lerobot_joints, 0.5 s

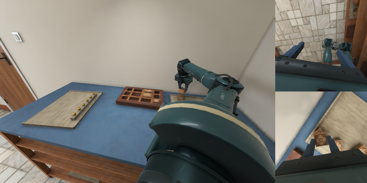R joints 92 108 -86 62 -111 86 64, 139 -827 116, -12 -32 -94, -94 35 0, 42. L joints 89 77 -73 137 101 -101 61, 300 280 148, 1 1 -100, 0 -100 -1, 110. Torso joints 295. Base. Head -57 30. Camera 78 -76 468, 47 -73 -50, -84 -54 0
{"right_j1.pos": 92.3, "right_j2.pos": 108.1, "right_j3.pos": -86.4, "right_j4.pos": 61.8, "right_j5.pos": -111.4, "right_j6.pos": 86.0, "right_j7.pos": 63.8, "right_grip.pos": 38, "left_j1.pos": 88.9, "left_j2.pos": 76.7, "left_j3.pos": -72.8, "left_j4.pos": 136.9, "left_j5.pos": 101.2, "left_j6.pos": -101.3, "left_j7.pos": 61.2, "left_grip.pos": 100, "t1.pos": 294.7, "forward.pos": 0.0, "left.pos": 0.0, "turn_left.pos": 0.0, "pan.pos": -57.2, "tilt.pos": 29.9}

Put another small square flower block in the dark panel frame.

{"right_j1.pos": 91.1, "right_j2.pos": 97.0, "right_j3.pos": -86.9, "right_j4.pos": 62.9, "right_j5.pos": -106.1, "right_j6.pos": 79.9, "right_j7.pos": 46.7, "right_grip.pos": 30, "left_j1.pos": 88.9, "left_j2.pos": 76.7, "left_j3.pos": -72.8, "left_j4.pos": 136.9, "left_j5.pos": 101.2, "left_j6.pos": -101.2, "left_j7.pos": 61.2, "left_grip.pos": 100, "t1.pos": 294.8, "forward.pos": 0.2, "left.pos": 0.1, "turn_left.pos": 0.0, "pan.pos": -57.0, "tilt.pos": 29.8}
